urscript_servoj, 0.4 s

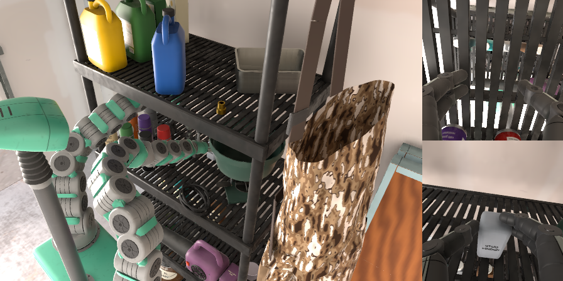R joints -20 7 -30 28 14 -4 130, 713 100 95, 91 11 -41, 20 -97 17, 33, tips 0 -26 144, 12 17 144, -12 32 147. L joints 45 15 -24 7 -148 -32 -88, 709 305 45, 0 0 -100, 14 -99 0, 70, tips 0 44 146, 12 -43 147, -12 -43 147. Camera -226 -771 1111, 58 54 -61, 69 -72 2
servoj([-0.3414, 0.1220, -0.5222, 0.4877, 0.2531, -0.0614, 2.2694]) # right
rq_move(188) # right
set_thumb([0.000, -0.026, 0.144]) # right
set_index([0.012, 0.017, 0.144]) # right
set_middle([-0.012, 0.032, 0.147]) # right
servoj([0.7889, 0.2554, -0.4114, 0.1297, -2.5861, -0.5507, -1.5312]) # left
rq_move(114) # left
set_thumb([0.000, 0.044, 0.146]) # left
set_index([0.012, -0.043, 0.147]) # left
set_middle([-0.012, -0.043, 0.147]) # left

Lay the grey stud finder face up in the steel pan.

servoj([-0.4258, 0.1032, -0.3551, 0.4802, 0.1061, 0.0231, 2.1392]) # right
rq_move(211) # right
set_thumb([0.000, -0.023, 0.144]) # right
set_index([0.012, 0.023, 0.146]) # right
set_middle([-0.012, 0.022, 0.145]) # right
rq_move(113) # left
